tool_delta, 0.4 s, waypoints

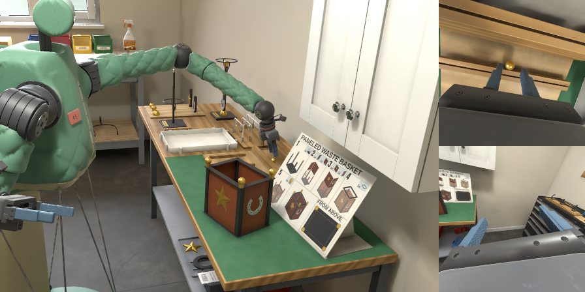R -313 504 825, 100 7 -5, -2 -42 -91, 110. L 285 769 1873, 29 95 9, 29 0 -96, 37. Camera 846, 2 37 93, 100 -5 0

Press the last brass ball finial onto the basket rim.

R500500500 L501497520
